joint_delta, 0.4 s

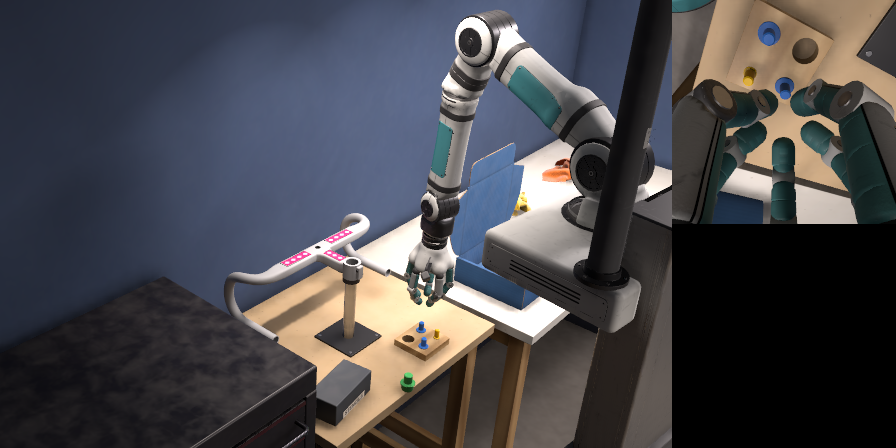R joints 1 58 117 8 2 11, 470 -8 141, 5 0 -100, 94 -35 5, 26, tips 0 -21 147, 20 -7 147, 12 17 146, -13 17 147, -20 -7 147. Torso joints 970. Base. Camera -636 1321 1251, 65 -60 -47, -66 -75 4

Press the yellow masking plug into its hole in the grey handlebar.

R496527524621415268499i500500500m500500499r501499499l500500500
